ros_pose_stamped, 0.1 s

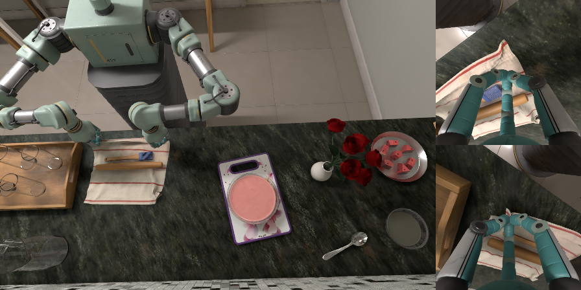R 390 -151 967, 0 0 -100, 3 100 0, 1, tips 0 -6 147, 7 6 147, -8 6 147. L 408 126 957, 0 0 -100, 3 100 0, 0, tips 0 4 147, 6 -4 146, -4 -5 147. Base. Camera 799 378 1899, -36 -2 -93, 6 100 -4
right_pose: {position: {x: 0.3896, y: -0.1513, z: 0.9668}, orientation: {x: -0.015, y: -1.000, z: 0.001, w: 0.001}}
right_gripper: {position: 0.0012}
right_thumb: {thumb_x: 0.0000, thumb_y: -0.0059, thumb_z: 0.1472}
right_index: {index_x: 0.0073, index_y: 0.0062, index_z: 0.1469}
right_middle: {middle_x: -0.0083, middle_y: 0.0062, middle_z: 0.1471}
left_pose: {position: {x: 0.4078, y: 0.1262, z: 0.9574}, orientation: {x: -0.015, y: -1.000, z: -0.001, w: 0.001}}
left_gripper: {position: 0.0000}
left_thumb: {thumb_x: 0.0000, thumb_y: 0.0040, thumb_z: 0.1465}
left_index: {index_x: 0.0062, index_y: -0.0037, index_z: 0.1458}
left_middle: {middle_x: -0.0041, middle_y: -0.0050, middle_z: 0.1473}
base: {forward: 0.0000, left: 0.0000, turn_left: 0.000}

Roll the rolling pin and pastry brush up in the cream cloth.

right_pose: {position: {x: 0.4290, y: -0.1524, z: 0.9865}, orientation: {x: -0.015, y: -1.000, z: 0.001, w: 0.001}}
right_gripper: {position: 0.0338}
right_thumb: {thumb_x: 0.0000, thumb_y: 0.0211, thumb_z: 0.1285}
right_index: {index_x: -0.0231, index_y: -0.0127, index_z: 0.1202}
right_middle: {middle_x: 0.0240, middle_y: -0.0138, middle_z: 0.1193}
left_pose: {position: {x: 0.4397, y: 0.1225, z: 0.9732}, orientation: {x: -0.015, y: -1.000, z: -0.001, w: 0.001}}
left_gripper: {position: 0.0375}
left_thumb: {thumb_x: 0.0000, thumb_y: -0.0215, thumb_z: 0.1289}
left_index: {index_x: -0.0236, index_y: 0.0136, index_z: 0.1197}
left_middle: {middle_x: 0.0275, middle_y: 0.0157, middle_z: 0.1178}
base: {forward: 0.0001, left: -0.0001, turn_left: 0.000}
